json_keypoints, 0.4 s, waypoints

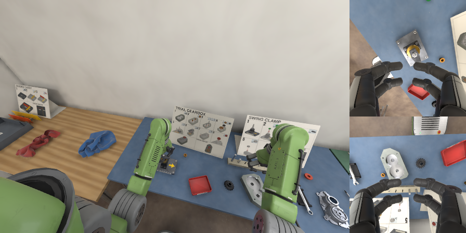R 488 -310 228, 0 0 -100, 0 100 0, 22, tips 18 -19 131, 18 19 130, -18 19 130, -18 -19 131. L 470 169 170, 0 1 -100, 87 -50 0, 19, tips 18 18 130, 18 -17 130, -18 -17 130, -18 18 130. Base. Camera 120 14 831, 71 18 -68, 24 -97 0
{"right": {"points": [488.9, -310.7, 347.9, 488.4, -331.2, 227.8, 488.4, -289.3, 227.9], "thumb": [18.4, -19.2, 130.8], "index": [18.4, 18.8, 130.5], "middle": [-18.4, 18.8, 130.5], "ring": [-18.4, -19.0, 130.5]}, "left": {"points": [470.3, 168.6, 290.1, 487.0, 159.5, 170.0, 453.0, 179.2, 170.2], "thumb": [18.4, 17.7, 130.5], "index": [18.4, -17.5, 130.1], "middle": [-18.4, -17.5, 130.1], "ring": [-18.4, 17.6, 130.4]}, "base": [0.0, 0.0, 0.000]}

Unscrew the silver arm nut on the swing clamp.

{"right": {"points": [485.7, -307.1, 350.1, 485.5, -328.1, 230.1, 485.5, -286.1, 230.1], "thumb": [18.4, -19.6, 131.0], "index": [18.4, 18.8, 130.4], "middle": [-18.4, 18.8, 130.4], "ring": [-18.4, -19.3, 130.4]}, "left": {"points": [467.2, 172.0, 290.9, 484.2, 162.5, 170.8, 450.2, 182.1, 170.9], "thumb": [18.4, 17.8, 130.5], "index": [18.4, -17.8, 130.3], "middle": [-18.4, -17.8, 130.3], "ring": [-18.4, 18.1, 130.1]}, "base": [14.4, -12.3, 0.002]}
